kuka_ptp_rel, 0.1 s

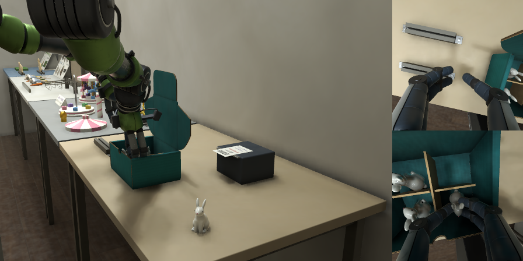R joints -43 -13 85 19 -43 136, 304 -3 51, 4 -15 -99, -27 -95 13, 8, tips 0 -14 145, 12 10 146, -12 11 146. L joints 10 -16 95 39 -81 62, 386 203 104, 24 3 -97, -10 -99 -6, 17, tips 0 18 145, 12 -16 146, -12 -16 146. Torso joints 815. Base. Camera -205 -792 382, 65 71 -25, 74 -67 0

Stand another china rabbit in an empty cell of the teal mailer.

R: GRIP(6.1)
R: SET_thumb({thumb_x 0.0, thumb_y -3.0, thumb_z 1.0})
R: SET_index({index_x 0.0, index_y 2.0, index_z 2.0})
R: SET_middle({middle_x 0.0, middle_y 1.0, middle_z 1.0})
L: GRIP(17.3)
